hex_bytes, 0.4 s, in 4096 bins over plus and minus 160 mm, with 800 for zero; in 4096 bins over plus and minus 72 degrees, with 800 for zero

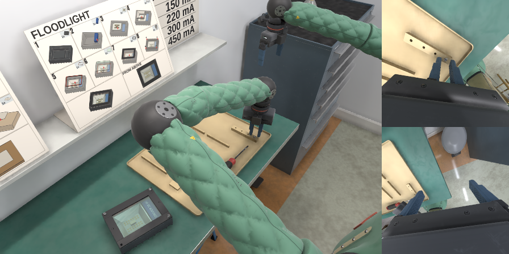R 315 628 1099, 0 100 0, 75 0 67, 110. L 240 818 851, 0 100 0, 93 0 -37, 21. Camera 863, -1 68 74, 100 2 0

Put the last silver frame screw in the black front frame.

8008018008008008000007FF80D8A2800800800D02
